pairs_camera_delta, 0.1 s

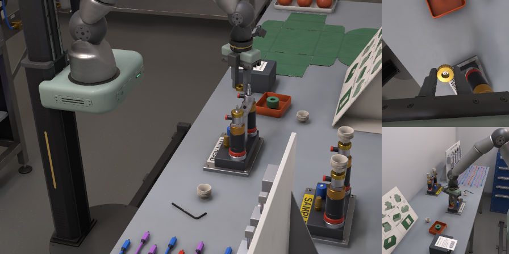R 150 -124 1899, 4 86 50, 75 31 -59, 29. Base. Camera 999, -4 -86 -50

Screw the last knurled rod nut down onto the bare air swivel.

position x=+2 y=-20 z=-38 rotation rx=-1.0 ry=-22.9 rz=-13.3 grip=-29 | base forward=+0 left=+0 turn_left=+0.0
